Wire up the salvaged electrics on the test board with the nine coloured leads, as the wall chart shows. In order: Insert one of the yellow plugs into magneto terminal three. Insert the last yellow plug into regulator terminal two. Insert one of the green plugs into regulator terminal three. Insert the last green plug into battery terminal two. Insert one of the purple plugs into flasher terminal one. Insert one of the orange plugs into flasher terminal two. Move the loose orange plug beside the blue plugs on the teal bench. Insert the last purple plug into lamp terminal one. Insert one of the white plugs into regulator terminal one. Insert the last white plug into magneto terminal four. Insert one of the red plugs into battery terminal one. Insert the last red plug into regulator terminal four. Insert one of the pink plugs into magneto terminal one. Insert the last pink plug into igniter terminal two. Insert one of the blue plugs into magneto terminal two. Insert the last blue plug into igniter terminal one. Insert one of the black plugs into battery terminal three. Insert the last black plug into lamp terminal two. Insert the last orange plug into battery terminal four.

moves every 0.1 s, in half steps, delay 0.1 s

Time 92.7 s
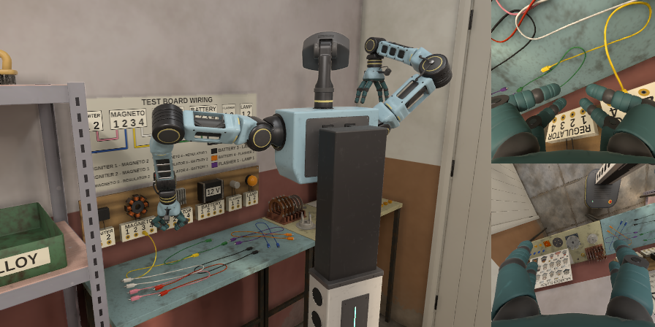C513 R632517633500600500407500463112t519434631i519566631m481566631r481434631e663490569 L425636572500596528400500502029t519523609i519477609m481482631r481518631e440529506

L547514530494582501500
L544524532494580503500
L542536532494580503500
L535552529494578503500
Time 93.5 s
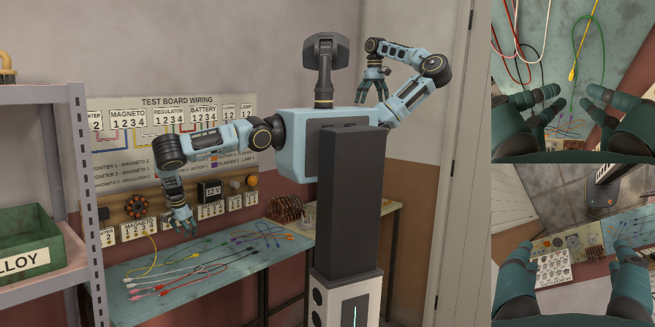C513 R632517633500600500407500463112t519434631i519566631m481566631r481434631e663490569 L437647581516598514432500574029t519523609i519477609m481482631r481518631e439551511

L504552502
L502532500500506502500
hold
hold
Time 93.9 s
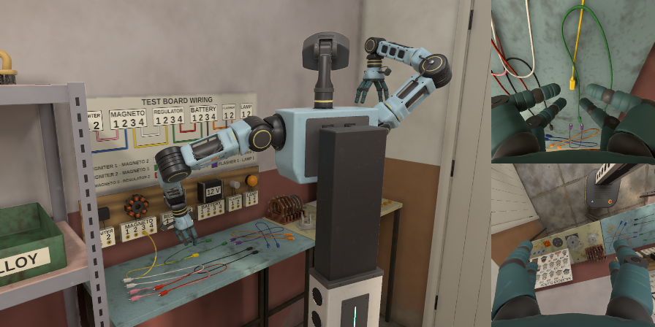C513 R632517633500600500407500463112t519434631i519566631m481566631r481434631e663490569 L437657582517598511444500583029t519523609i519477609m481482631r481518631e441560514

hold
L500500498
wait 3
L506502499
L512506502
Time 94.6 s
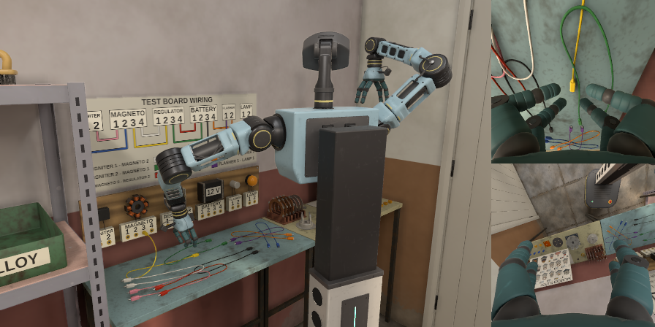C513 R632517633500600500407500463112t519434631i519566631m481566631r481434631e663490569 L437658582517598511444500583029t519523609i519477609m481482631r481518631e441560514

L524512503
L531520506502502500500
L539528507
L545536510
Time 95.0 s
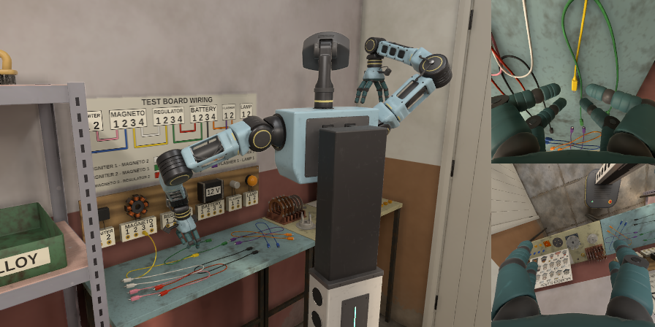C513 R632517633500600500407500463112t519434631i519566631m481566631r481434631e663490569 L441661583517598511444500583029t519523609i519477609m481482631r481518631e442563515

L541542507500502500500
L533544506e510530517
L522538503
L512528504
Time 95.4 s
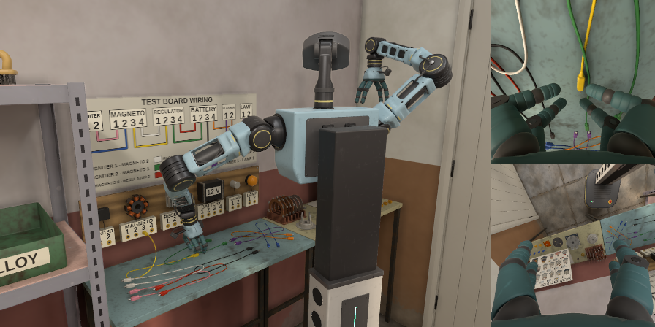C513 R632517633500600500407500463112t519434631i519566631m481566631r481434631e663490569 L447667584517598511445500583029t519523609i519477609m481482631r481518631e443568517

L502516502
L492508503
L481502504
L473500503
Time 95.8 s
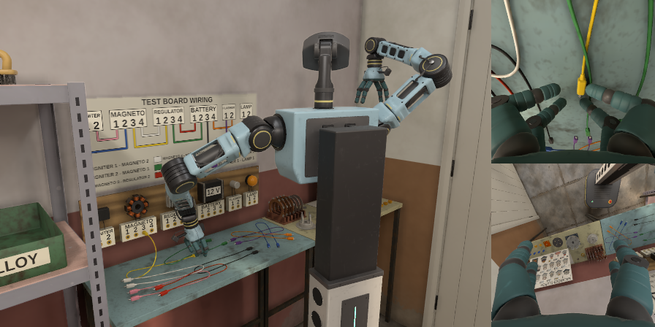C513 R632517633500600500407500463112t519434631i519566631m481566631r481434631e663490569 L446670585517598511445500583029t519523609i519477609m481482631r481518631e444569518

L468500496
L467498490
L468498484
L472498480
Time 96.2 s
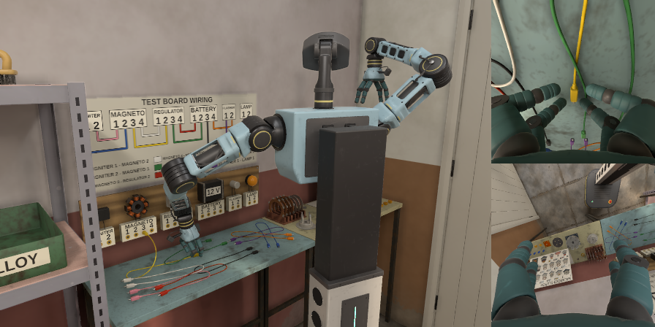C513 R632517633500600500407500463112t519434631i519566631m481566631r481434631e663490569 L441670584517598511445500583029t519523609i519477609m481482631r481518631e444569518

L478500483
L486500486
L491500493
hold
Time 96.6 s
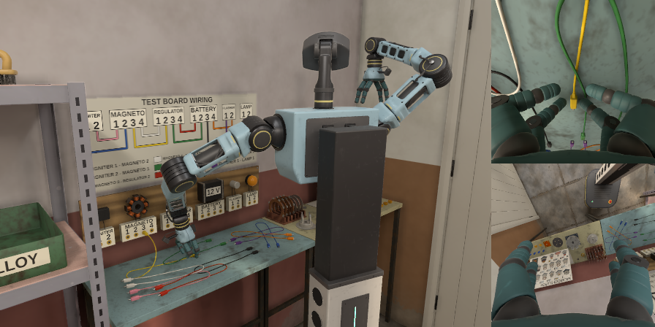C513 R632517633500600500407500463112t519434631i519566631m481566631r481434631e663490569 L438670582517598511445500583029t519523609i519477609m481482631r481518631e444568518

hold
hold
Lm500508500r500492500
Lm500510500r500490500
hold
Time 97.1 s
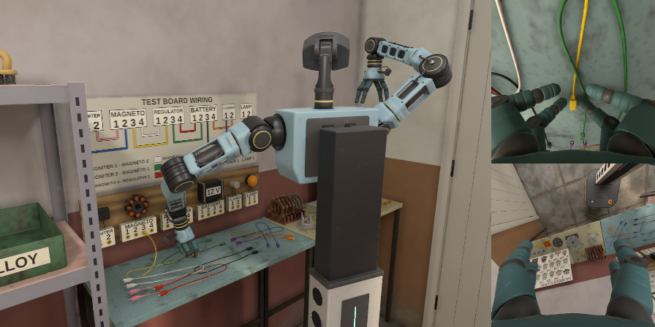C513 R632517633500600500407500463112t519434631i519566631m481566631r481434631e663490569 L438670582517598511445500583029t519523609i519477609m481487631r481514631e444568518

hold
Lm500508499r500491498
Lm500511498r500487497
Lm500512497r500486496
Lm500514496r500485495
L502502496m500517493r500483493
Lm500517492r500482492
hold
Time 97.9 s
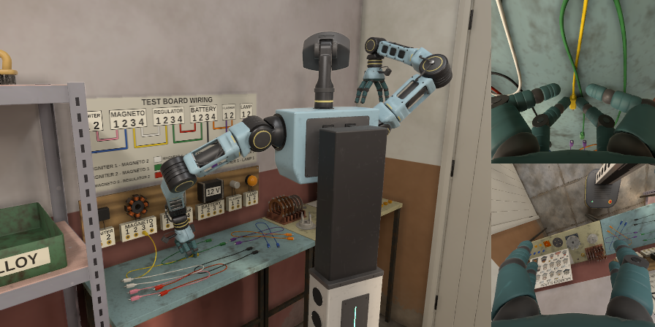C513 R632517633500600500407500463112t519434631i519566631m481566631r481434631e663490569 L438669582517598512445500583029t519523609i519477609m481490633r481512633e444568517

hold
L502488498
L502470498500496500500
L502448496502482500500
L503434492502464500500
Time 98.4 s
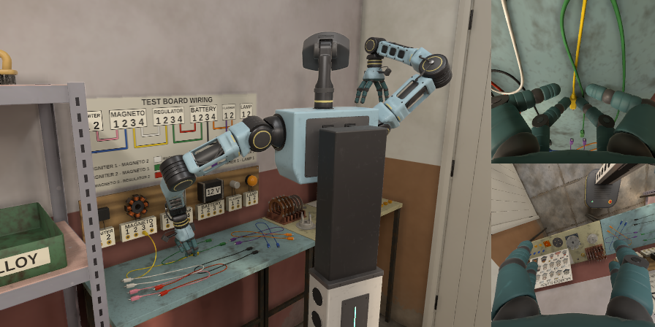C513 R632517633500600500407500463112t519434631i519566631m481566631r481434631e663490569 L438666582516598512443499582029t519523609i519477609m481489633r481512633e443565516

L507428489500446498500
L508430487500434498500
L510436487500426498500
L510440487500422498500
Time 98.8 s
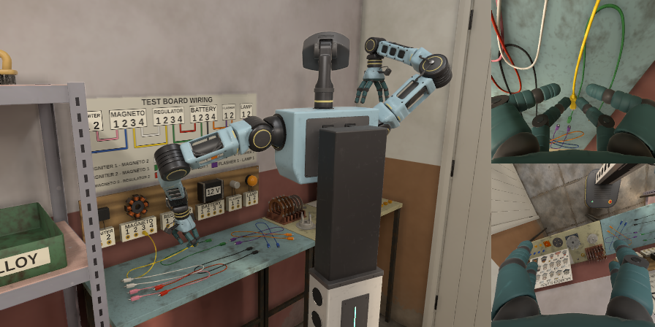C513 R632517633500600500407500463112t519434631i519566631m481566631r481434631e663490569 L439655580511598517419499559029t519523609i519477609m481489633r481512633e440554511

L511444489502420498500
L513446492502420498500
L513450492502420498500
L513450492502420498500
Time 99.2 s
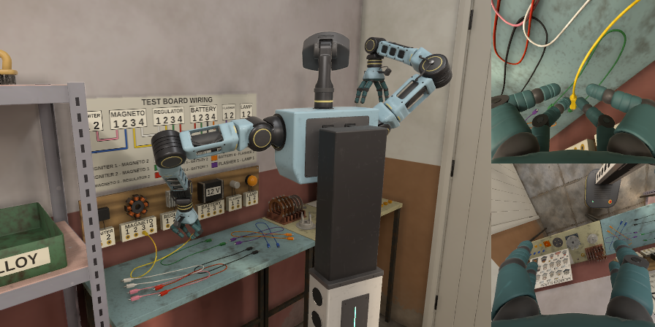C513 R632517633500600500407500463112t519434631i519566631m481566631r481434631e663490569 L440646579503598521402499520029t519523609i519477609m481489633r481512633e439544508

L513450496502420498500
L514450498502420498500
L516452504502420498500
L515460512502420498500
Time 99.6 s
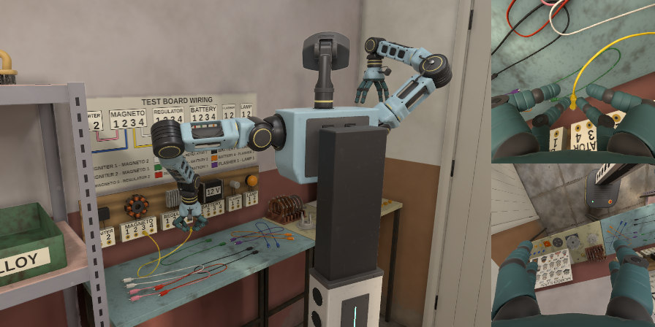C513 R632517633500600500407500463112t519434631i519566631m481566631r481434631e663490569 L442639579494597522403499476029t519523609i519477609m481489633r481512633e439538507

L501482524502422498500
L482504534500426498500
L463520540500440500500
L451528540500456500500
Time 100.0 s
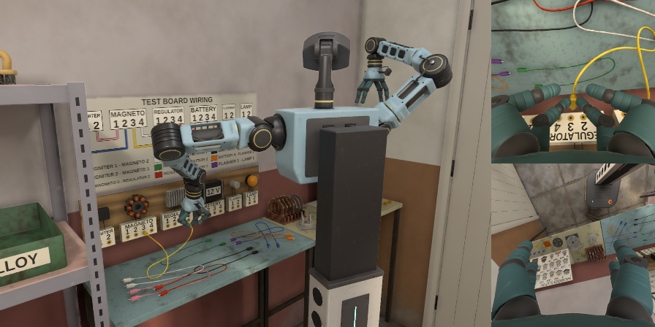C513 R632517633500600500407500463112t519434631i519566631m481566631r481434631e663490569 L441637582487597519418500443029t519523609i519477609m481489633r481512633e439541508

L454526532502474500500
L463520523
L476510513
L489504507
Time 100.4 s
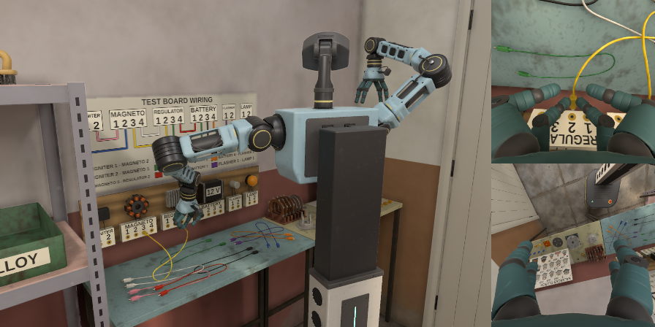C513 R632517633500600500407500463112t519434631i519566631m481566631r481434631e663490569 L434641588485597517427501431029t519523609i519477609m481489633r481512633e439550511

L496500501500500502500
hold
hold
hold
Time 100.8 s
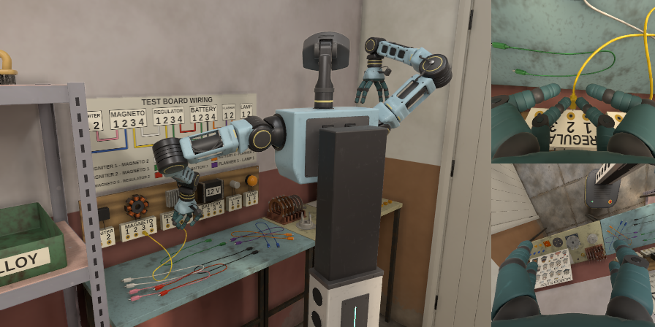C513 R632517633500600500407500463112t519434631i519566631m481566631r481434631e663490569 L433641588484597517427500431029t519523609i519477609m481489633r481512633e439552511

L498500504500502500500
L495500509500504498500
L490498513498506498500
L488498515
L488498513498506498500
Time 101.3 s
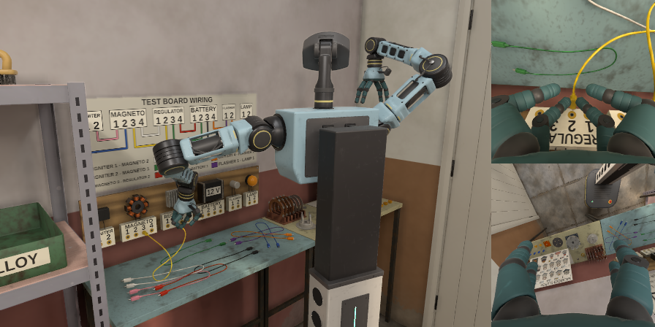C513 R632517633500600500407500463112t519434631i519566631m481566631r481434631e663490569 L431641590486598516426500433029t519523609i519477609m481489633r481512633e439554513

L488498513498506500500
L488498513
L488498513500502500500
L490500513
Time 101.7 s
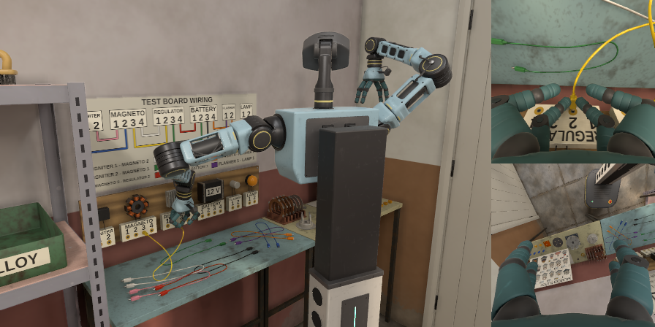C513 R632517633500600500407500463112t519434631i519566631m481566631r481434631e663490569 L429641592487598516424500435029t519523609i519477609m481489633r481512633e440556514

L488500513
L488502513
L490502513
L488502513
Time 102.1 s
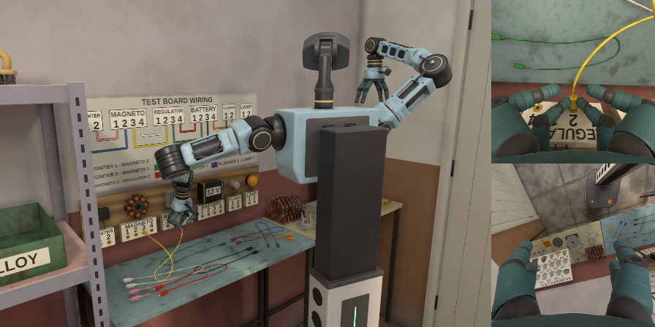C513 R632517633500600500407500463112t519434631i519566631m481566631r481434631e663490569 L428642594487598516424500435029t519523609i519477609m481490633r481512633e440557515

L488502515m500503498r500495497
L488502515m500505496r500492495
L488502515m500506496r500490495
L491502511m500509495r500487494
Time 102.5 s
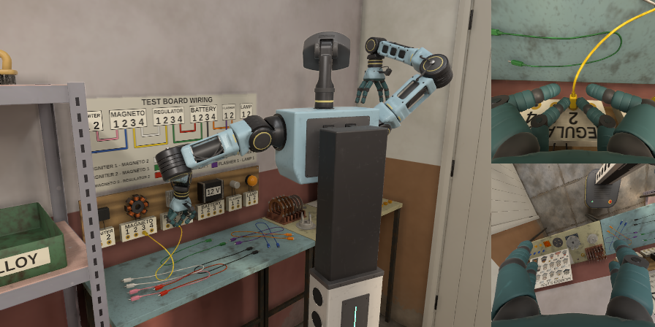C513 R632517633500600500407500463112t519434631i519566631m481566631r481434631e663490569 L426642596487598516424500435029t519523609i519477609m481488632r481512632e440560517

Lm500512494r500483492
Lm500515494r500483493
L502498502
L502498500
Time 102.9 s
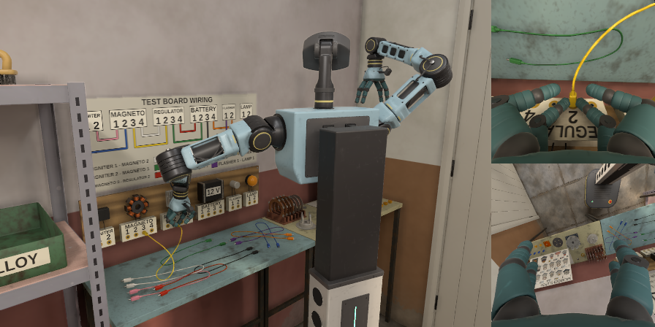C513 R632517633500600500407500463112t519434631i519566631m481566631r481434631e663490569 L425642597487598516424500435029t519523609i519477609m481489631r481511631e440560517

L502498498
hold
hold
hold
Lm500493500r500507500
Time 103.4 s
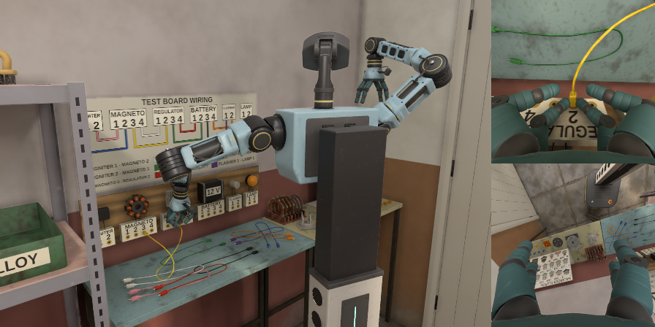C513 R632517633500600500407500463112t519434631i519566631m481566631r481434631e663490569 L425642597487598516424500435029t519523609i519477609m481489631r481511632e440560517

Lm500490500r500510500
Lm500491499r500509499
Lm500493499r500508499
Lm500499500r500501500
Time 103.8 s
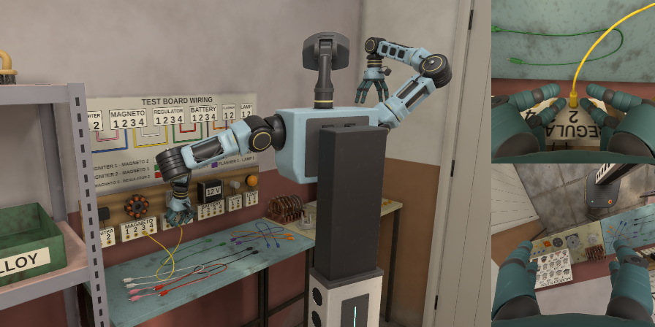C513 R632517633500600500407500463112t519434631i519566631m481566631r481434631e663490569 L425642597487598516424500435029t519523609i519477609m481480631r481520631e440560517

Lm500501500r500498500
Lm500502500
Lm500502500
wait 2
L507488491
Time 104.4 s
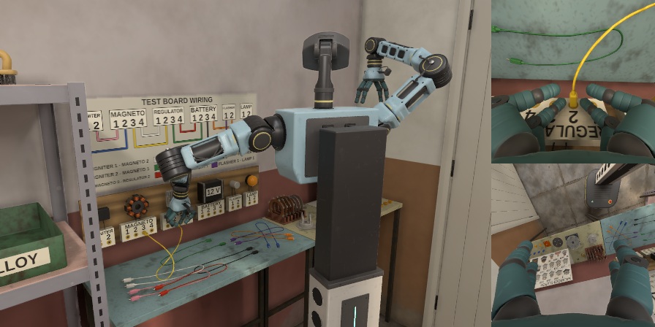C513 R632517633500600500407500463112t519434631i519566631m481566631r481434631e663490569 L425642597487598516424500435029t519523609i519477609m481482631r481518631e440560517

L516476484
L536460472500504500500
L557452467500510500500
L579462480502526502500
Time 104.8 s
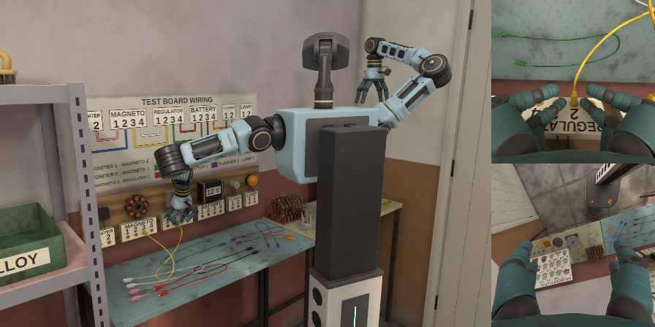C513 R632517633500600500407500463112t519434631i519566631m481566631r481434631e663490569 L430637594487598517423500436029t519523609i519477609m481482631r481518631e439554514

L595480498504544502500
L597498514508560503500
L592508524510570503500
L583516529510574503500
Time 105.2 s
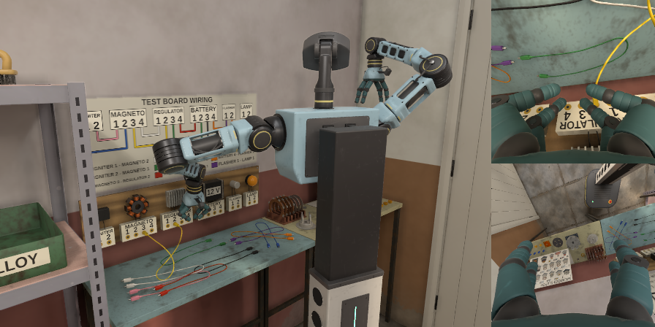C513 R632517633500600500407500463112t519434631i519566631m481566631r481434631e663490569 L442635594489597522411500455029t519523609i519477609m481482631r481518631e439552512

L577520530510576501500
L570528533510576501500
L562540536512576500500
L542564538512574500500
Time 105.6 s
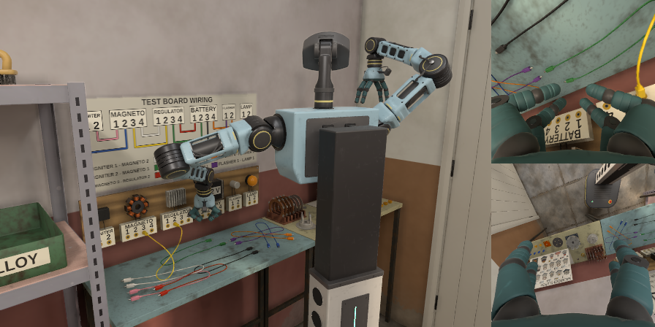C513 R632517633500600500407500463112t519434631i519566631m481566631r481434631e663490569 L456640600500595530400500500029t519523609i519477609m481482631r481518631e440558515

L517582540510568497500
L491588541508552499500
L477582541506536499500
L471562535504520501500
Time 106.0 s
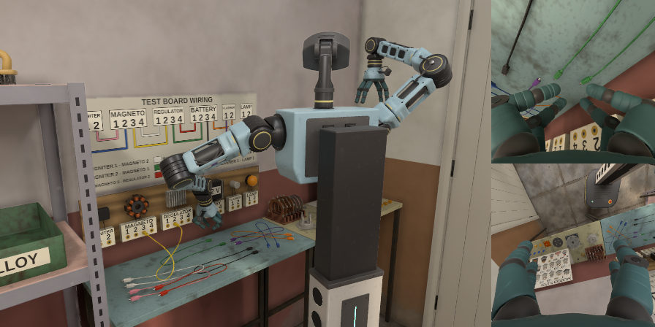C513 R632517633500600500407500463112t519434631i519566631m481566631r481434631e663490569 L458651606511594532405501530029t519523609i519477609m481482631r481518631e442566519

L476540527
L484520516
L491508509
hold
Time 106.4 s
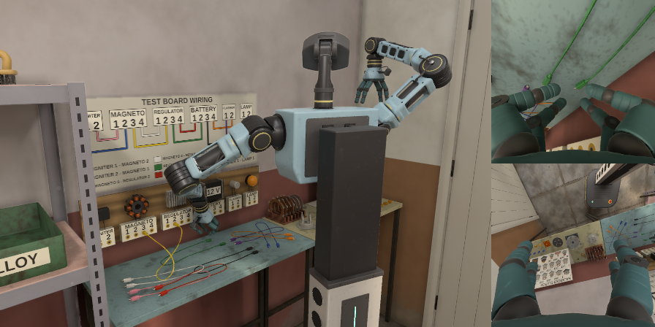C513 R632517633500600500407500463112t519434631i519566631m481566631r481434631e663490569 L454658611513594533407501536029t519523609i519477609m481482631r481518631e445572524

hold
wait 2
L500504500
L500510500
L498520502
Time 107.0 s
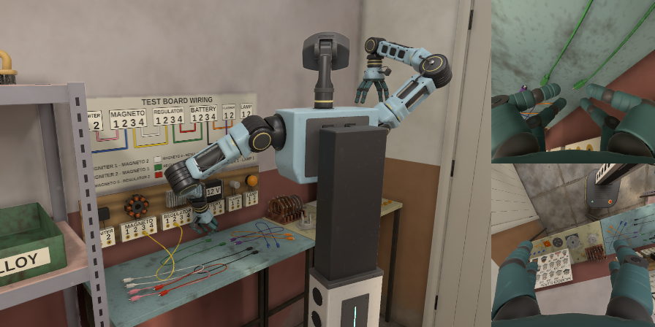C513 R632517633500600500407500463112t519434631i519566631m481566631r481434631e663490569 L454659611513594533407500536029t519523609i519477609m481482631r481518631e445573525

L496530503
L491536511
L486540516
L486540518
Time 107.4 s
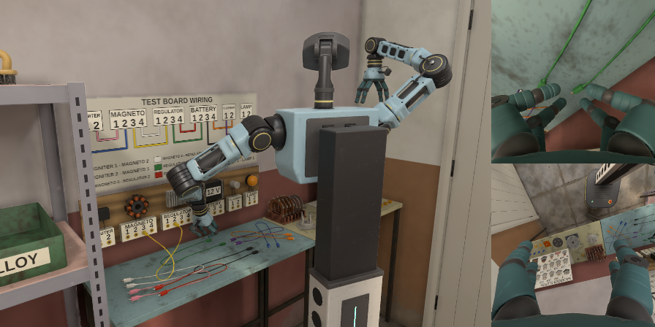C513 R632517633500600500407500463112t519434631i519566631m481566631r481434631e663490569 L453662612513594533407500536029t519523609i519477609m481482631r481518631e447575526

L488538515
L493530509
L496522501
L502514496502502500500
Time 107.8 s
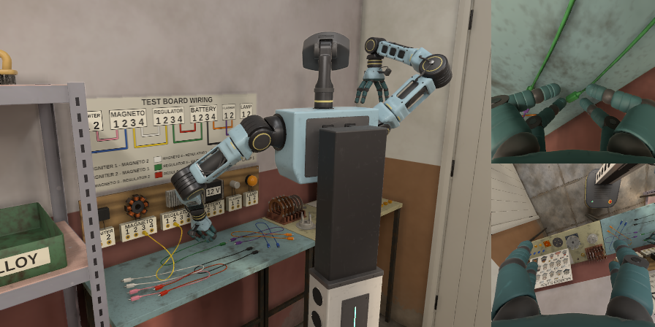C513 R632517633500600500407500463112t519434631i519566631m481566631r481434631e663490569 L451669615513594533407501536029t519523609i519477609m481482631r481518631e449579531

L505506491502506500500
L512502487500514500500
L514500486500522500500
L516500484500526500500
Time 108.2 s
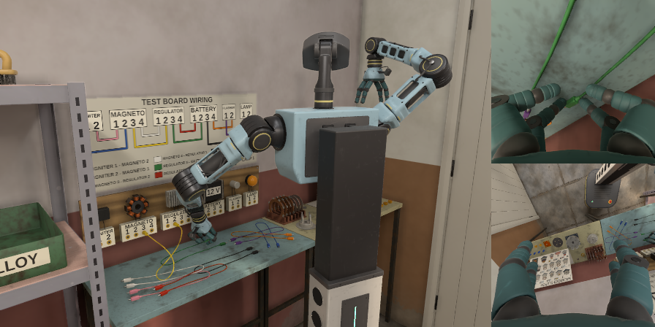C513 R632517633500600500407500463112t519434631i519566631m481566631r481434631e663490569 L452670614514593532408500540029t519523609i519477609m481482631r481518631e450580530

L516498484500526500500
L514498486500520500500
L511498489500514500500
Le496494501
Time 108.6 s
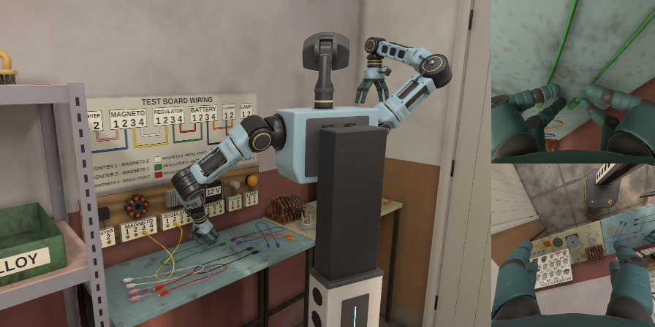C513 R632517633500600500407500463112t519434631i519566631m481566631r481434631e663490569 L454670612518594530414500551029t519523609i519477609m481482631r481518631e449579530

L504500497
hold
hold
hold
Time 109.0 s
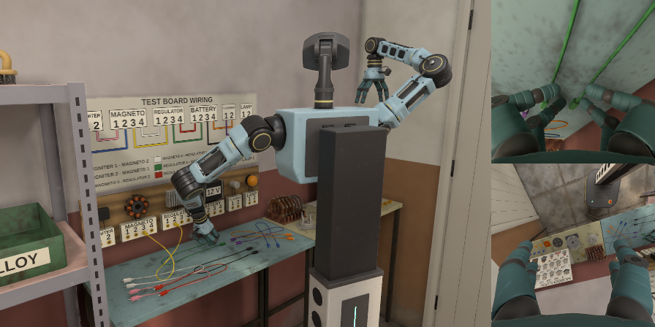C513 R632517633500600500407500463112t519434631i519566631m481566631r481434631e663490569 L455671611519593530415500553029t519523609i519477609m481482631r481518631e449578530

L498498502500506500500
L497498506500512500500
L499498508500526500500
L505498505500536500500
